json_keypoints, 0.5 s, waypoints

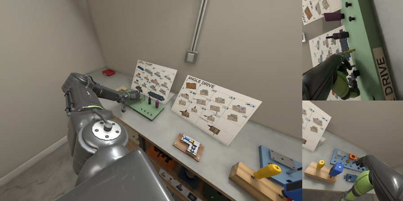R 456 -191 315, 0 0 -100, 100 0 0, 96, tips 15 -12 123, 21 106 124, 4 106 125, -13 107 122, -28 104 102. L 366 735 41, 39 72 -57, -88 48 0, 19, tips 17 -23 106, 17 -70 108, 7 -44 74, -10 -40 66, -21 -39 60. Base. Head 55 40. Camera 70 72 596, 44 63 -64, 82 -57 0
{"right": {"points": [456.7, -190.9, 434.5, 398.4, -191.0, 314.7, 514.4, -191.1, 314.4], "thumb": [15.0, -12.0, 123.1], "index": [21.1, 105.7, 124.2], "middle": [4.0, 106.3, 125.3], "ring": [-12.5, 106.7, 121.6], "little": [-28.1, 104.4, 102.2]}, "left": {"points": [319.3, 647.8, 108.7, 349.1, 744.1, 40.7, 383.3, 725.5, 40.6], "thumb": [16.7, -23.1, 106.1], "index": [17.0, -70.3, 107.6], "middle": [6.6, -43.9, 74.0], "ring": [-10.1, -39.9, 66.0], "little": [-21.1, -39.2, 59.5]}, "base": [0.0, 0.0, 0.000], "head": [0.963, 0.697]}

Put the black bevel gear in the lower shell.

{"right": {"points": [456.8, -191.1, 434.5, 398.5, -191.0, 314.6, 514.5, -191.1, 314.3], "thumb": [14.9, -12.0, 123.1]}, "left": {"points": [318.3, 647.2, 95.0, 347.8, 743.6, 27.0, 382.5, 724.8, 26.8], "middle": [6.6, -43.9, 74.1], "ring": [-10.2, -39.8, 66.0], "little": [-21.3, -39.2, 59.0]}, "base": [0.0, -0.1, 0.000], "head": [0.962, 0.697]}
